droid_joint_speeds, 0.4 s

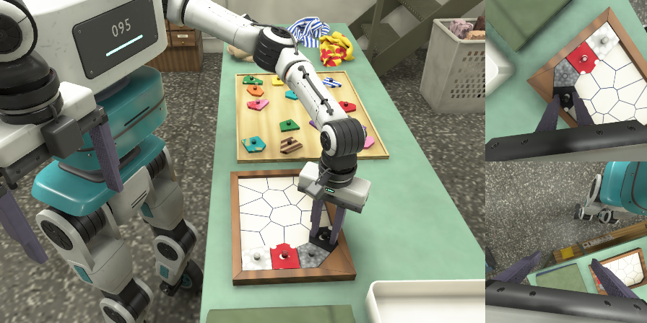R joints 114 75 -84 130 -65 108 -120, 299 -300 310, 0 0 -100, 0 100 0, 128. L joints 73 5 -84 52 74 -83 134, 565 47 38, 0 0 -100, -100 4 0, 32. Torso joints 401. Base. Camera 662 -503 687, -36 68 -64, 89 46 -2

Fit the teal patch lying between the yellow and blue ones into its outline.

[0.00, -0.01, 0.00, 0.00, 0.00, 0.00, 0.01, 0.00, 0.07, 0.50, 0.08, 0.74, 0.05, -0.20, 0.26, 0.67, 0.000, 0.000, 0.000, 0.000]
